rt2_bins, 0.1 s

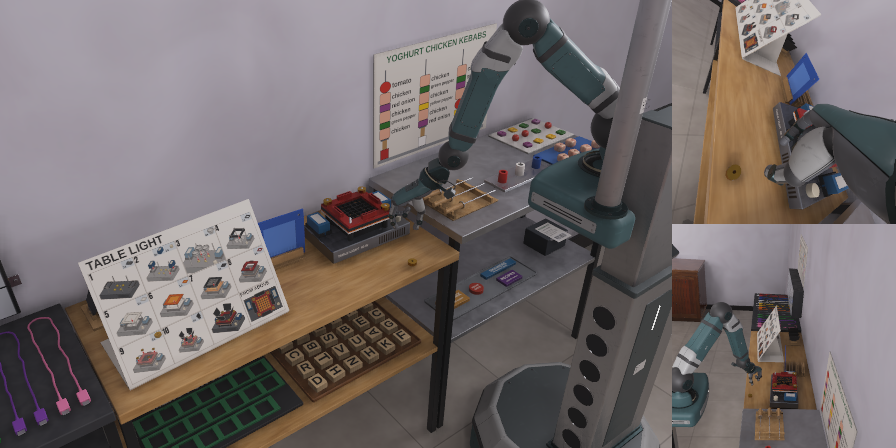R 373 375 119, 1 -1 -100, 65 76 0, 23, tips 15 21 124, 15 73 125, 6 43 74. Base. Camera -704 1293 1033, 71 -46 -54, -56 -83 -3

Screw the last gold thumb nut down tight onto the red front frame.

0 121 126 112 129 128 130 194 128 128 128 128 128 128 128 128 128 128 128 128
